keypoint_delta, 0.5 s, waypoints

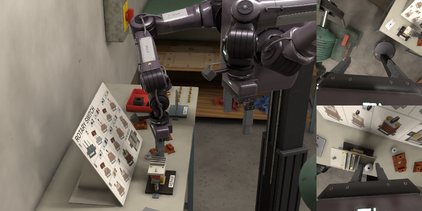R -13 963 1447, 0 100 0, -22 0 98, 38. L 193 622 1081, 0 100 0, -27 0 96, 110. Base. Camera 1068, -1 47 88, 100 2 0

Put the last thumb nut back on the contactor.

R488475526506499501493499497 L500500499 B500500500
